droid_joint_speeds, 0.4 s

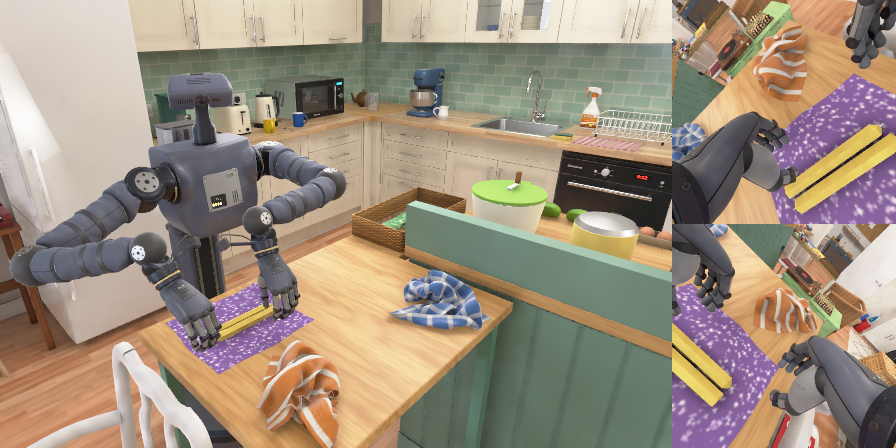R joints 39 71 -33 115 66 -69 26, 514 -331 71, -1 4 -100, 98 19 0, 36, tips 15 21 124, 21 72 125, 4 73 125, -12 74 122, -28 75 110. L joints 88 -3 -91 81 62 -82 79, 517 -145 50, -18 0 -98, -97 13 18, 38, tips 15 -21 124, 21 -73 126, 4 -73 126, -13 -74 122, -28 -76 109. Torso joints 639. Base. Camera 1286 -701 679, -64 66 -40, 72 69 -2

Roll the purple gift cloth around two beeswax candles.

[0.07, -0.28, -0.12, -0.05, -0.23, -0.08, 0.11, 0.62, 0.000, 0.000, 0.000, 0.000, 0.000, 0.000, 0.000, 0.000, 0.000, 0.000, 0.000, 0.000, 0.000, 0.000, 0.000, -0.02, 0.34, -0.13, 0.39, -0.37, 0.29, 0.07, 0.61, 0.000, 0.000, 0.000, 0.000, 0.000, 0.000, 0.000, 0.000, 0.000, 0.000, 0.000, 0.000, 0.000, 0.000, 0.000, 0.000, 0.000, 0.000, 0.000]
